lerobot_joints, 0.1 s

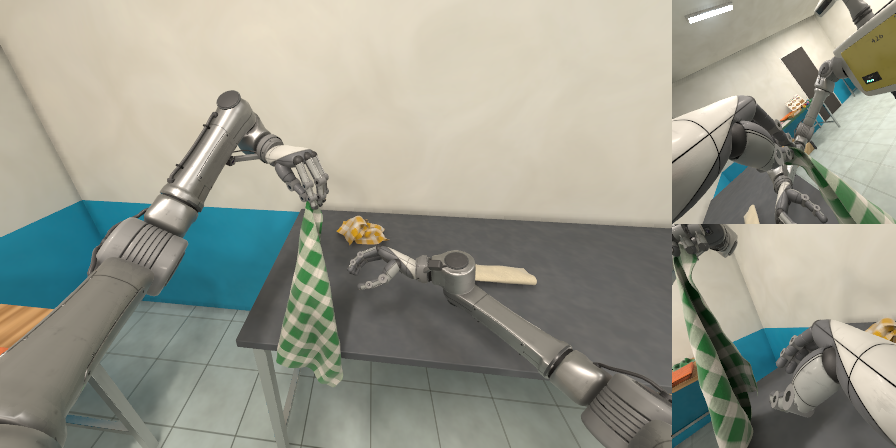R joints 46 35 -45 72 -52 40 161, 671 9 954, -30 82 -49, 84 47 28, 34, tips 14 26 134, 25 76 135, 7 76 135, -11 77 132. L joints 74 34 -16 60 130 -110 -57, 645 111 1171, -31 -49 -82, 44 69 -58, 0, tips 19 -52 133, 26 -61 137, 6 -56 136, -12 -52 131. Torso joints 691. Base. Head 6 30. Camera 147 9 1414, 86 9 -50, 10 -99 0
{"right_j1.pos": 45.7, "right_j2.pos": 34.6, "right_j3.pos": -45.0, "right_j4.pos": 72.4, "right_j5.pos": -52.5, "right_j6.pos": 40.5, "right_j7.pos": 160.6, "right_grip.pos": 33, "right_thumb_x.pos": 14.5, "right_thumb_y.pos": 25.5, "right_thumb_z.pos": 133.8, "right_index_x.pos": 24.9, "right_index_y.pos": 75.9, "right_index_z.pos": 135.4, "right_middle_x.pos": 6.5, "right_middle_y.pos": 76.3, "right_middle_z.pos": 135.2, "right_ring_x.pos": -11.0, "right_ring_y.pos": 76.9, "right_ring_z.pos": 131.6, "left_j1.pos": 73.7, "left_j2.pos": 33.8, "left_j3.pos": -15.8, "left_j4.pos": 60.4, "left_j5.pos": 130.1, "left_j6.pos": -110.3, "left_j7.pos": -56.9, "left_grip.pos": 0, "left_thumb_x.pos": 18.8, "left_thumb_y.pos": -51.7, "left_thumb_z.pos": 132.8, "left_index_x.pos": 25.8, "left_index_y.pos": -60.7, "left_index_z.pos": 137.2, "left_middle_x.pos": 5.8, "left_middle_y.pos": -55.9, "left_middle_z.pos": 135.7, "left_ring_x.pos": -11.6, "left_ring_y.pos": -51.6, "left_ring_z.pos": 131.4, "t1.pos": 690.5, "forward.pos": 0.0, "left.pos": 0.0, "turn_left.pos": 0.0, "pan.pos": 6.0, "tilt.pos": 30.0}

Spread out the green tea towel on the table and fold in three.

{"right_j1.pos": 46.1, "right_j2.pos": 36.0, "right_j3.pos": -47.8, "right_j4.pos": 75.1, "right_j5.pos": -53.5, "right_j6.pos": 35.6, "right_j7.pos": 169.6, "right_grip.pos": 30, "right_thumb_x.pos": 14.6, "right_thumb_y.pos": 27.6, "right_thumb_z.pos": 134.2, "right_index_x.pos": 24.9, "right_index_y.pos": 74.5, "right_index_z.pos": 135.4, "right_middle_x.pos": 6.6, "right_middle_y.pos": 75.4, "right_middle_z.pos": 135.2, "right_ring_x.pos": -11.0, "right_ring_y.pos": 76.1, "right_ring_z.pos": 131.6, "left_j1.pos": 73.7, "left_j2.pos": 33.8, "left_j3.pos": -15.8, "left_j4.pos": 60.4, "left_j5.pos": 130.1, "left_j6.pos": -110.3, "left_j7.pos": -56.9, "left_grip.pos": 0, "left_thumb_x.pos": 18.9, "left_thumb_y.pos": -59.9, "left_thumb_z.pos": 129.7, "left_index_x.pos": 23.1, "left_index_y.pos": -48.6, "left_index_z.pos": 132.9, "left_middle_x.pos": 5.8, "left_middle_y.pos": -51.9, "left_middle_z.pos": 133.5, "left_ring_x.pos": -11.6, "left_ring_y.pos": -51.6, "left_ring_z.pos": 131.4, "t1.pos": 690.5, "forward.pos": 0.1, "left.pos": -0.1, "turn_left.pos": 0.0, "pan.pos": 6.0, "tilt.pos": 30.1}
